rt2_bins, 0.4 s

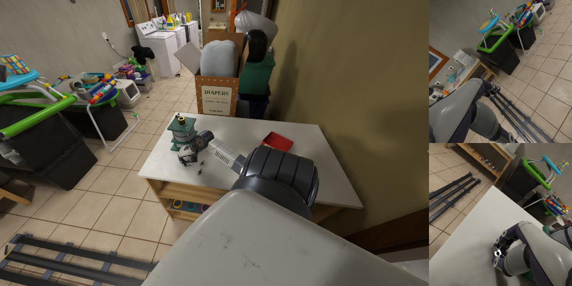R 467 -392 15, 0 0 -100, 95 32 0, 10, tips 14 33 125, 25 59 126, 6 58 126, -10 43 56, -22 42 51. L 624 -5 405, 0 0 -100, -100 0 0, 96, tips 15 12 123, 21 -106 124, 4 -106 125, -13 -107 122, -28 -104 102. Base. Head -58 46. Camera 92 -68 661, 37 -60 -72, -85 -52 0

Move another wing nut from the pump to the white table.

0 128 128 137 128 128 128 138 129 114 128 128 142 128 128 139 128 128 126 133 127 128 130 128 128 128 128 128 128 0 128 128 128 128 128 128 128 128 128 128 128 128 128 128 128 128 128 128 128 128
